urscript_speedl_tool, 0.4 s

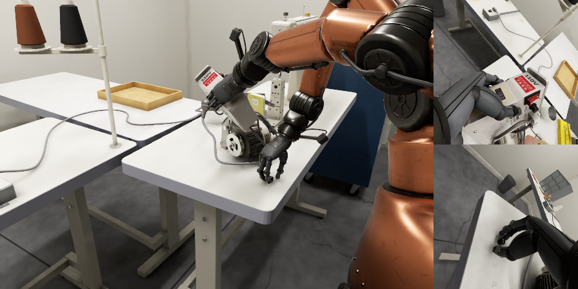R 159 458 770, 0 100 0, -87 0 -49, 23, tips 13 22 105, 20 57 106, 5 57 106, -8 34 56. L 12 233 840, -8 34 94, 73 -62 29, 48, tips 12 -10 105, 15 -71 105, 2 -71 105, -11 -71 102. Camera 471, 0 42 91, 100 -1 0

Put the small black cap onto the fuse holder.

speedl(in_tool([-0.005, 0.003, 0.000, 0.00, 0.00, 0.00]), a=5) # right
rq_move(238) # right
set_thumb([0.000, 0.015, 0.000]) # right
set_index([0.000, -0.019, 0.000]) # right
set_middle([0.000, -0.020, 0.000]) # right
set_ring([0.000, 0.000, 0.000]) # right
speedl(in_tool([0.000, 0.000, 0.000, 0.00, 0.00, 0.00]), a=5) # left
rq_move(149) # left
set_thumb([0.000, 0.000, 0.000]) # left
set_index([0.000, 0.000, 0.000]) # left
set_middle([0.000, 0.000, 0.000]) # left
set_ring([0.000, 0.000, 0.000]) # left
